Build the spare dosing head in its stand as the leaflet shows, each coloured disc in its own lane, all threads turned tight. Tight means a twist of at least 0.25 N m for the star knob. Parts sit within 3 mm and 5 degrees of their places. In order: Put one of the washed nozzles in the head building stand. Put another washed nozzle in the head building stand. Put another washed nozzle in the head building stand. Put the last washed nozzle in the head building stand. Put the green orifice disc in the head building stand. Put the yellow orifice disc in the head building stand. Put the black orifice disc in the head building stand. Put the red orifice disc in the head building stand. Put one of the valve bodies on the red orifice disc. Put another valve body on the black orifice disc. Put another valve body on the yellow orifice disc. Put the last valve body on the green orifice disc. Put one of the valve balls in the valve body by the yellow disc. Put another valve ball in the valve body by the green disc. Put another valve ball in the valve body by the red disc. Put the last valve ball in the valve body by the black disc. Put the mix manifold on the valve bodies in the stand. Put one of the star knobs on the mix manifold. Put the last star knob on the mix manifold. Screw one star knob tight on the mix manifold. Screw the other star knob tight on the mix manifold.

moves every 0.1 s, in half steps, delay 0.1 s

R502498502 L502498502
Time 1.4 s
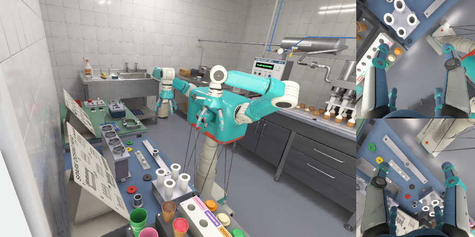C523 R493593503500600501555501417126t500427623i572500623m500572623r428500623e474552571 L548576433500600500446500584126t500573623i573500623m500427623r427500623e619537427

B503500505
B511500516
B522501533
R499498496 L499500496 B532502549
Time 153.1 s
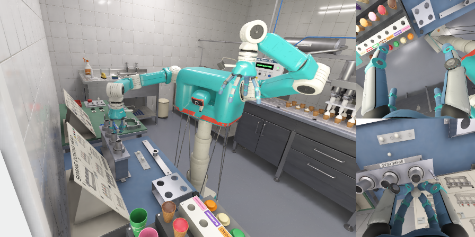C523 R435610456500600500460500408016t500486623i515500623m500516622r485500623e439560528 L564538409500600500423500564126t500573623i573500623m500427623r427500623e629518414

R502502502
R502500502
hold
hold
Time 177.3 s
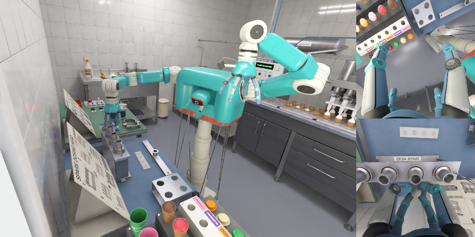C523 R423611476500600500477500403016t500487623i514500624m500516623r485500623e429560548 L564538409500600500423500564126t500573623i573500623m500427623r427500623e629517414

R502500500
hold
R500498502
hold
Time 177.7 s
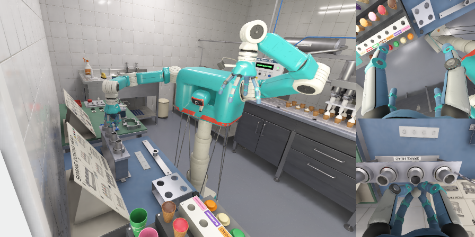C523 R423611476500600500477500403016t500487623i514500624m500516623r485500623e429560548 L564538409500600500423500564126t500573623i573500623m500427623r427500623e629517414

hold
R503522504
R503544506
R501548504
R498536502e502512500
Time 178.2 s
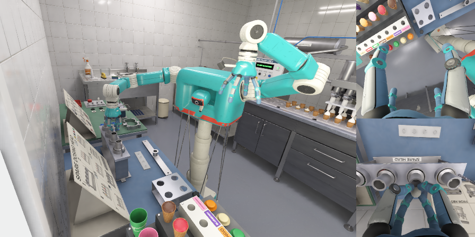C523 R423618477500600500477500403016t500487623i514500624m500516623r485500623e430563549 L564538409500600500423500564126t500573623i573500623m500427623r427500623e629517414

R500520502
hold
hold
hold
Rt500504498i493500497m500493497r506500497
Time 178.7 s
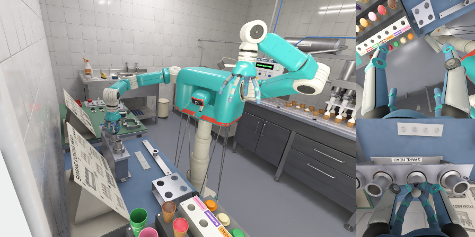C523 R423622477500600500477500403016t500487623i514500624m500516623r485500623e430564549 L564538409500600500423500564126t500573623i573500623m500427623r427500623e629517414

R502494500t500501500i499500500m500499500r501500500
Rt500499500i501500500m500502500r498500500
R502492502t500497500i503500500m500503500r497500500
R503476504t500496499i504500499m500504499r496500499
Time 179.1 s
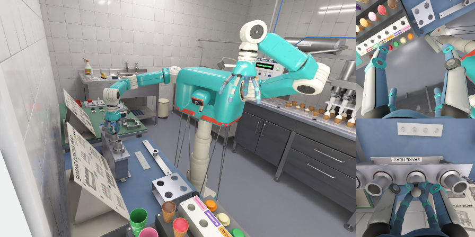C523 R423622476500600500477500403019t500485624i516500624m500518624r483500623e430564549 L564538409500600500423500564126t500573623i573500623m500427623r427500623e629517414

R509458506t500491500i509500499m500507500r492500500
R529462515500502500500t500484500i516500499m500515500r484500500
R551480525t500478500i522500500m500521500r478500501
R567512537t500475500i526500500m500526500r473500501
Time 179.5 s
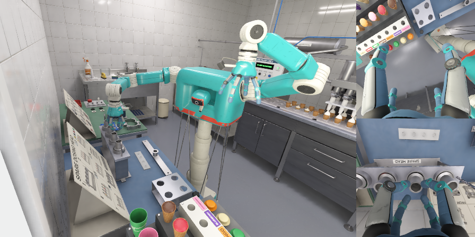C523 R427615478500600500477500403040t500473624i526500623m500527624r473500623e429562550 L564538409500600500423500564126t500573623i573500623m500427623r427500623e629517414

R580540541t500480500i521500500m500521500r479500500
R583558542500502500500
R580564541m500506499
R578566539502502500500
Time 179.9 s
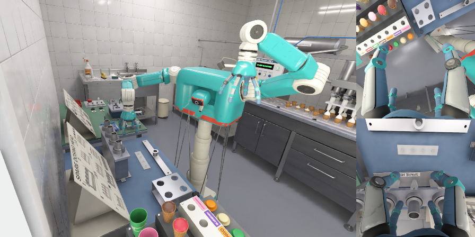C523 R446627488499600499476499403086t500450624i549500624m500550624r450500623e429569558 L564538409500600500423500564126t500573623i573500623m500427623r427500623e629517414

R578566537
R578568539e512540508
R578568539500502500500
R576568537
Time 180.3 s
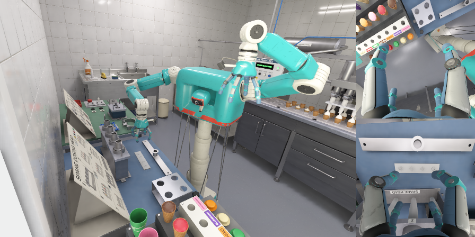C523 R461640495500600500475500403087t500450624i550500623m500551623r449500623e430576560 L564538409500600500423500564126t500573623i573500623m500427623r427500623e629517414

R574570538
R569568536
R561564532500502500500
R540556519
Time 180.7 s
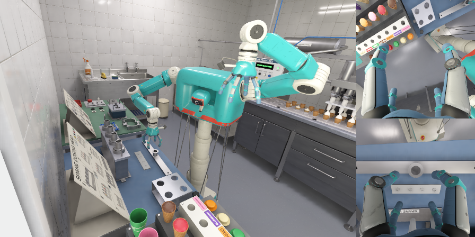C523 R477655503500600500474500403087t500450624i550500623m500551623r449500623e435587561 L564538409500600500423500564126t500573623i573500623m500427623r427500623e629517414

R518544509
R505526503
R500510502
R500502500
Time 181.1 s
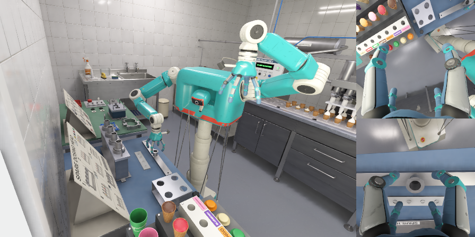C523 R480664504500600500473500404087t500450624i550500623m500551623r449500623e439594561 L564538409500600500423500564126t500573623i573500623m500427623r427500623e629517414

hold
hold
hold
R503516504t500505500i495500500m500495500r505500500
R503534506500498500500
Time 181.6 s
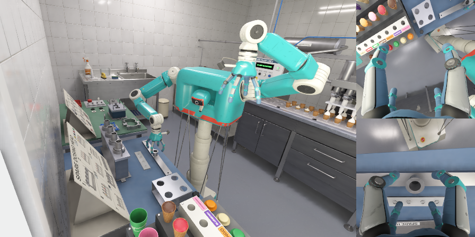C523 R480665504500600500473500404086t500451624i550500623m500550623r450500623e440595561 L564538409500600500423500564126t500573623i573500623m500427623r427500623e629517414

R501546504m500495500r505500500
R500550502t500503499i495500500m500495500r505500500
R500544502t500504500i495500500m500495500r505500500
R500532500t500504500i495500500m500495500r505500500
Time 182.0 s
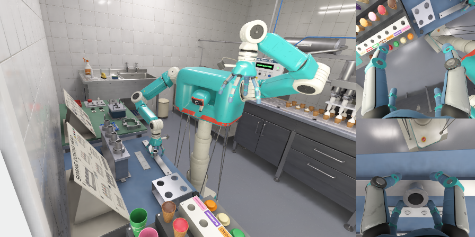C523 R481675505500600500474500403076t500455623i544500623m500545623r455500623e442598562 L564538409500600500423500564126t500573623i573500623m500427623r427500623e629517414

R500516500t500505500i495500500m500495500r505500500
R500504502t500505500i495500500m500495500r505500500
Rt500505500i495500500m500495500r505500500
R500498502t500505500i495500500m500495500r505500500
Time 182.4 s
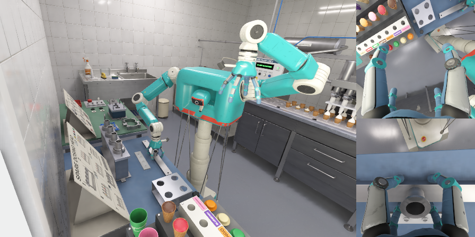C523 R481678505500600500474500403064t500462623i539500623m500539623r461500623e444600562 L564538410500600500423500564126t500573623i573500623m500427623r427500623e629517414

Rt500501500i495500500m500495500r505500500
Rt500501500i498500500m500499500r501500500
Rt500512497i483500496m500484496r516500496
Rt500524492i469500488m500469489r531500488
Rt500530487i460500480m500460481r540500480
Rm500462481
R500484500
R500464500
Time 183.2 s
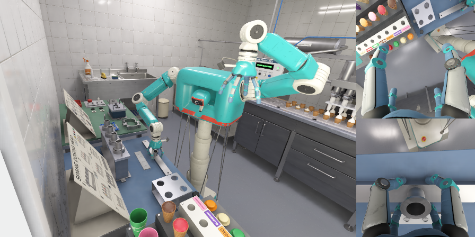C523 R481678505500600500474500403055t500466623i535500623m500534623r465500623e443600562 L564538409500600500423500564126t500573623i573500623m500427623r427500623e629517414

R491434495e475468498
R476410490e463450498
R457394485498498500500e462442501
R446394481e464440504
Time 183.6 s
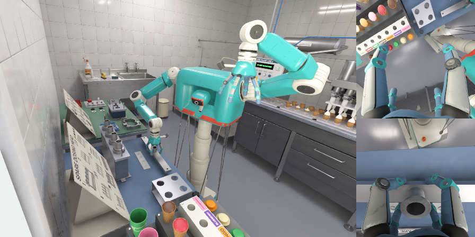C523 R478668504500600500474500403055t500466623i534500623m500534623r465500623e439595562 L564538409500600500423500564126t500573623i573500623m500427623r427500623e629518414

R440404480e466438504
R436410481e470438503
R433412479e474440505
R431414480e478442504
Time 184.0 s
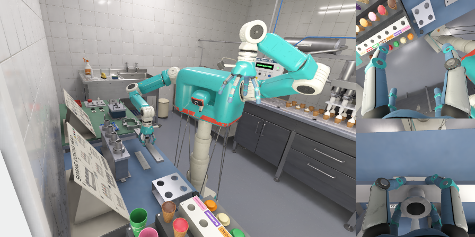C523 R463647500500600500475500403055t500466623i534500623m500534623r465500623e431579564 L564538409500600500423500564126t500573623i573500623m500427623r427500623e629518414

R431416480e481446505
R431416480500498500500e484448503
R431416480e486450502
R431416480e489454498
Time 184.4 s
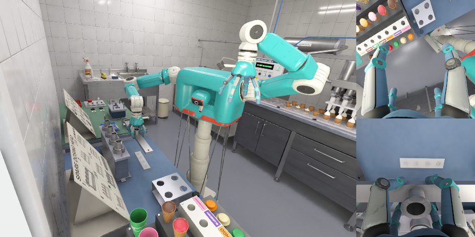C523 R449633496500600500476500403055t500466623i534500623m500534623r465500623e428571564 L564538409500600500423500564126t500573623i573500623m500427623r427500623e629517414

R432416482e491454495
R429414480e493452493
R431418480498498500500e496460489
R429422480e498464486
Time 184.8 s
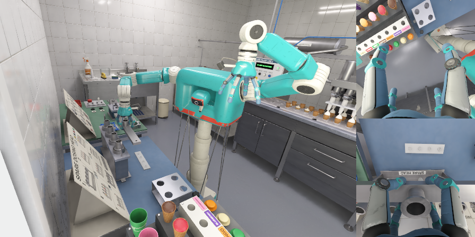C523 R431616491500600500476500403055t500466623i534500623m500534623r465500623e426560562 L564538409500600500423500564126t500573623i573500623m500427623r427500623e629517414

R436436483e500472478
R445454486e502482477
R463480488e503492481
R483506495e502506489
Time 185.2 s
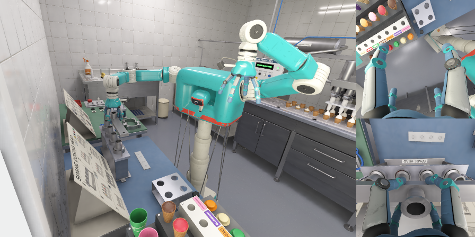C523 R419606487501600500477500403055t500466623i534500623m500534623r465500623e426556559 L564538409500600500423500564126t500573623i573500623m500427623r427500623e629517414

R498514500e501510496
R503508504e500504498
R502496502e500500498
R504490501e500498498
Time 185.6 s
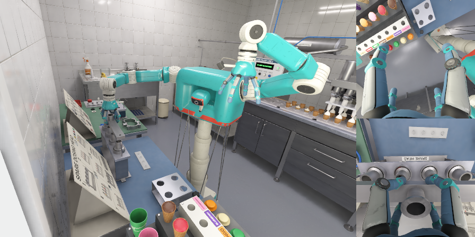C523 R416610486500600500477500403055t500466623i534500623m500534623r465500623e427558558 L564538409500600500423500564126t500573623i573500623m500427623r427500623e629517414

R504488501e500498498
Re500498498
R503488504
hold
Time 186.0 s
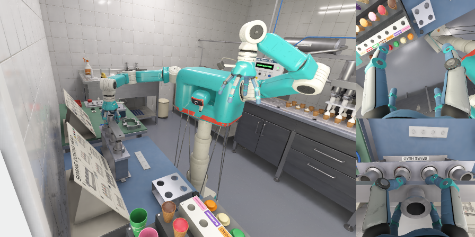C523 R416611486500600500477500403055t500466623i534500623m500534623r465500623e427558558 L564538409500600500423500564126t500573623i573500623m500427623r427500623e629517414

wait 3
R504486501
hold
hold
R505486503
hold
R502488502
R502494502500498500500
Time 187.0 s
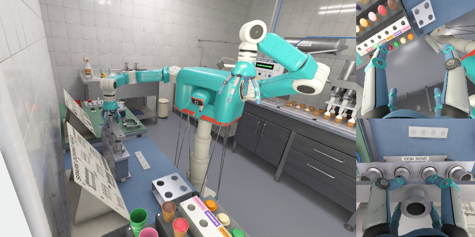C523 R416611486500600500477500403055t500466623i534500623m500534623r465500623e427558558 L564538409500600500423500564126t500573623i573500623m500427623r427500623e629517414

R504502501500496500500
R504506501
R504504501
R503502504
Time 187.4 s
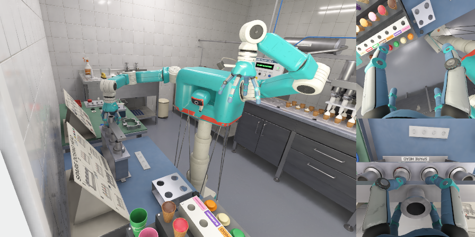C523 R416614486500600500479500402055t500466623i534500623m500534623r465500623e427560558 L564538409500600500423500564126t500573623i573500623m500427623r427500623e629517414

R503502504e500502498
R502498502e500500500
Re500498498
R502488502
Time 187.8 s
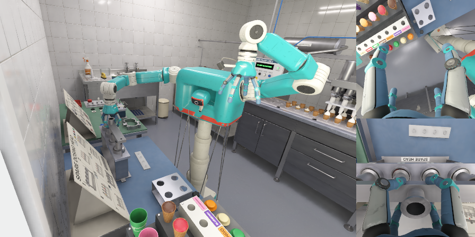C523 R417616486501600500479500402055t500466623i534500623m500534623r465500623e427561558 L564538409500600500423500564126t500573623i573500623m500427623r427500623e629518414

hold
hold
R502494502m499462480
R502500502
R504504501
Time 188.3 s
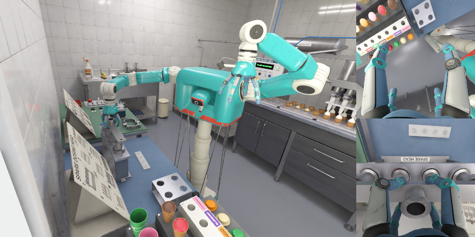C523 R416618486500600500479500402055t500466623i534500623m500534623r465500623e427561558 L564538409500600500423500564126t500573623i573500623m500427623r427500623e629518414

R502500502
R500496500
R498492498
R502490500
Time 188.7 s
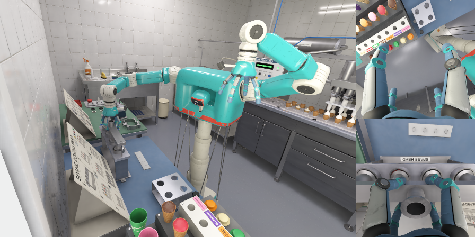C523 R416620486501600500478500402055t500466623i534500623m500534623r466500623e427562557 L564538409500600500423500564126t500573623i573500623m500427623r427500623e629518414

R505488503
R507488505
R509488506
R507488503
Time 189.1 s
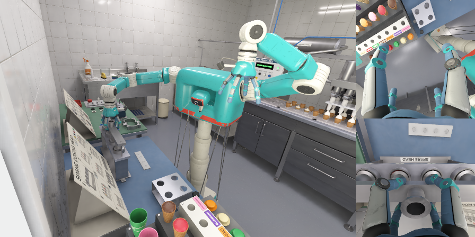C523 R417620486500600500479500402055t500466623i534500623m500534623r465500623e427562558 L564538409500600500423500564126t500573623i573500623m500427623r427500623e629518414

R502490502
R502494502
R502498502
R502496502
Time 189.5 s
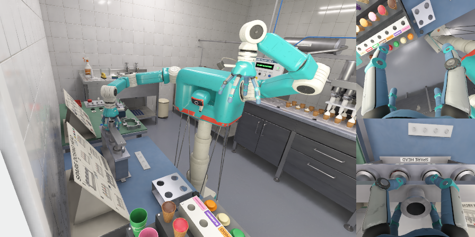C523 R417621486500600500479500402055t500466623i534500623m500534623r466500623e427563558 L564538409500600500423500564126t500573623i573500623m500427623r427500623e629518414

R502492502
R502490502
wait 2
R502496502t500521493i470500488m499470487r530500488
Rt500507498i489500497m500489497r511500497
Rt500499500i501500500m500501500r499500500
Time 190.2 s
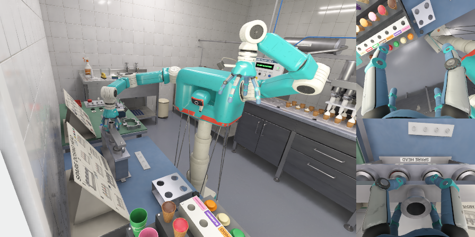C523 R416622486500600500479500402055t500466623i534500623m500534623r465500623e427563558 L564538409500600500423500564126t500573623i573500623m500427623r427500623e629518414

R504492501t500498500i502500500m500502500r498500500
R504478501t500497500i503500500m500503500r497500500e498486500
R503458504t500497500i503500500m500503500r497500500e496476501
R503436504t500494500i506500500m500506500r494500500e495466505
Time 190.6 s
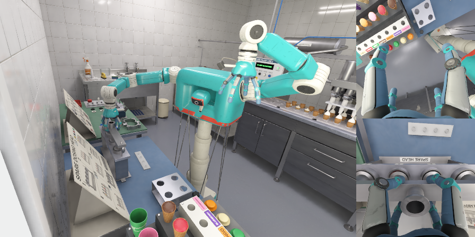C523 R417619486500600500479500402063t500462623i538500623m500538623r462500623e427561558 L564538409500600500423500564126t500573623i573500623m500427623r427500623e629517414

R501422504t500495500m500505500r495500500
R501414504i504500500
R502418502
R502434502
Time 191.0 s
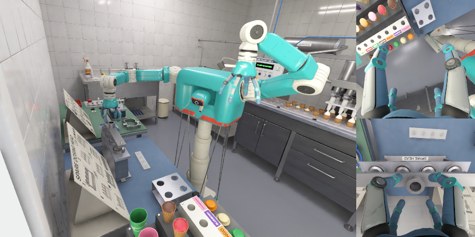C523 R417603486500600500479500402072t500457623i543500623m500543623r457500623e426552558 L564538409500600500423500564126t500573623i573500623m500427623r427500623e629518414

R503454504
R500476502
R500490500
hold
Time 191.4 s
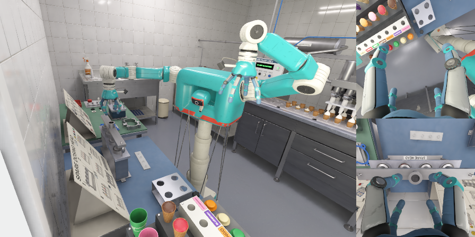C523 R417595486500600500478500402073t500457623i543500623m500543623r457500623e426550557 L564538409500600500423500564126t500573623i573500623m500427623r427500623e629518414

hold
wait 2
R500500502
hold
hold
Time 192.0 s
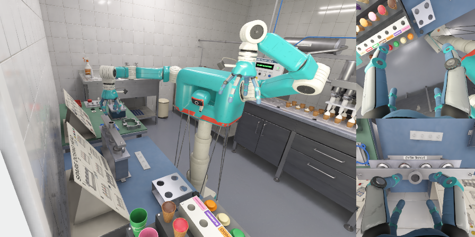C523 R417595486500600500479500402073t500457623i543500623m500543623r457500623e426550557 L564538409500600500423500564126t500573623i573500623m500427623r427500623e629518414

hold
B504500505
B517500519
B532501538
